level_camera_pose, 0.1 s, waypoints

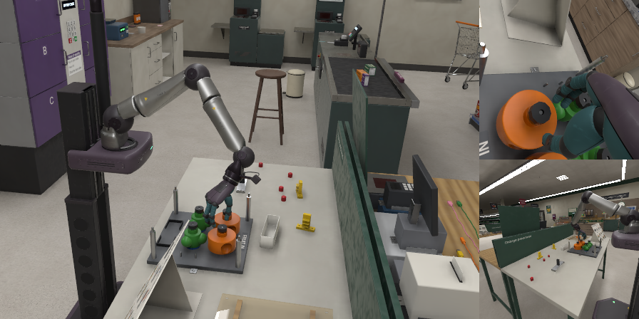R -41 841 1369, 0 100 0, -77 0 -64, 46, tips 15 16 124, 24 77 125, 7 78 126, -10 43 59, -22 40 53. Base. Camera 964, 1 40 91, 100 -4 0
R490710592500600500423500436046t500500500i500500500m500500500r500500500l500500500 B500500500

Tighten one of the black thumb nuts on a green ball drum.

R475706613500600500470500405046t500499500i500499500m500499500r500498505l501500506
